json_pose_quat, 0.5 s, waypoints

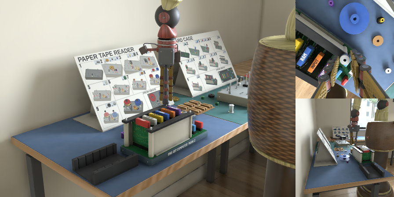R 458 149 147, 1 0 -100, 55 -84 0, 27. Base. Camera -224 1118 538, 59 -74 -32, -79 -62 -1
{"arm": {"position": [0.458, 0.149, 0.147], "rotation": [0.001, 0.959, 0.285, 0.003], "gripper": 0.027}, "base": [0.000, 0.000, 0.000]}

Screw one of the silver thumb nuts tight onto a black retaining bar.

{"arm": {"position": [0.458, 0.150, 0.147], "rotation": [0.001, 0.883, 0.470, 0.002], "gripper": 0.030}}
